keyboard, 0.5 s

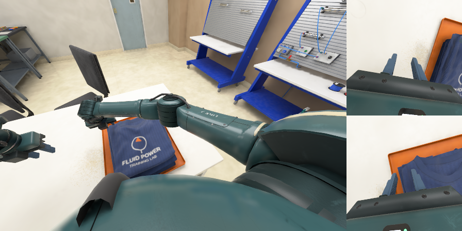R -343 470 385, -22 88 41, 90 2 43, 38. L -494 415 202, -13 96 25, 90 0 44, 39. Base. Camera 581, 0 72 69, 100 0 0

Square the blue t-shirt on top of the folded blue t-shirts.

R> d24 r27 w5 k2 j1 L> a5 r4 s28 i1 j1
